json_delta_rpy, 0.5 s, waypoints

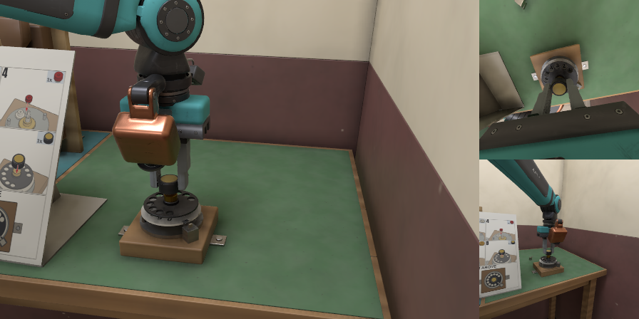R 279 -379 901, 0 0 -100, -18 -98 0, 29. Camera -291 -452 1189, 91 -4 -41, -4 -100 2

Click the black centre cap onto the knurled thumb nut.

{"arm": {"position": {"x": 1.0, "y": -1.5, "z": -7.0}, "rotation": {"roll": 0.0, "pitch": 0.0, "yaw": -0.1}, "grip": 0.20}}
